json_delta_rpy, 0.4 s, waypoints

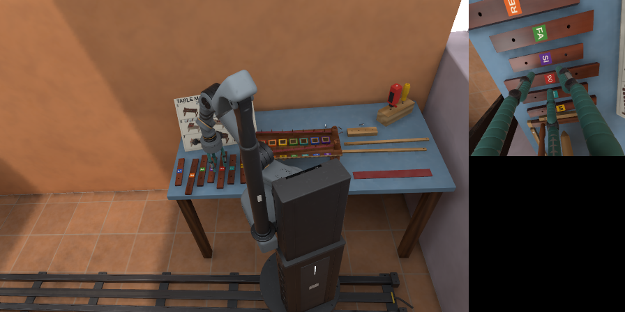R 494 212 49, -1 -1 -100, 99 14 -1, 55. Base. Camera -670 317 1329, 68 -11 -73, -32 -94 -15

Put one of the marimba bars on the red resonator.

{"arm": {"position": {"x": 4.0, "y": -6.3, "z": -32.5}, "rotation": {"roll": 0.8, "pitch": -0.6, "yaw": -0.7}}}
